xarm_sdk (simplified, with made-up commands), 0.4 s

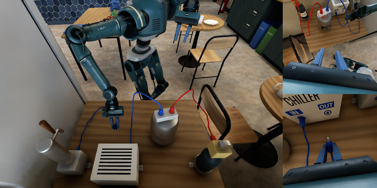R 257 -628 817, 28 -32 -91, -74 -67 0, 18. L 353 -167 1181, 6 -48 -88, -99 -13 0, 36. Base. Camera 618 -795 1487, -44 50 -74, 78 63 -4
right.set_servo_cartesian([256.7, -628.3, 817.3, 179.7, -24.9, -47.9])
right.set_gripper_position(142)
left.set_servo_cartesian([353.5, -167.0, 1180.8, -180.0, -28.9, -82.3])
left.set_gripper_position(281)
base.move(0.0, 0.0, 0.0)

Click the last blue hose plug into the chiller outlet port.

right.set_servo_cartesian([289.0, -672.5, 799.6, 179.6, -24.9, -50.5])
right.set_gripper_position(0)
left.set_servo_cartesian([353.2, -167.0, 1180.3, -180.0, -28.9, -82.3])
